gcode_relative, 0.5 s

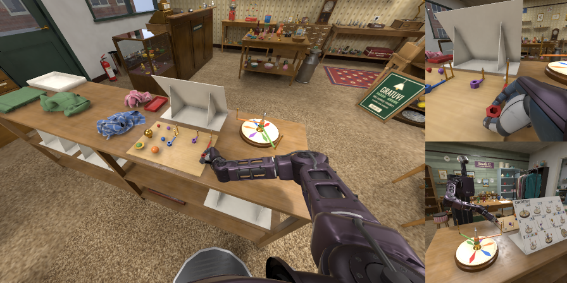R 555 -45 31, 43 56 -71, 86 -48 14, 10, tips 14 24 105, 14 56 106, 5 37 54, -8 34 49, -18 34 44. Base. Head -10 47. Camera 130 -16 591, 67 -12 -73, -17 -98 0

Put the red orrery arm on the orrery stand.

G91 G1 X15.7 Y-40.8 Z65.7 A-0.4 B-0.3 C-4.0 S0.0
M100 (thumb) 1.9 11.9 -6.0
M100 (index) 2.2 -11.6 -6.9
M100 (middle) 0.0 1.0 -1.5
M100 (ring) -0.9 1.7 -1.5
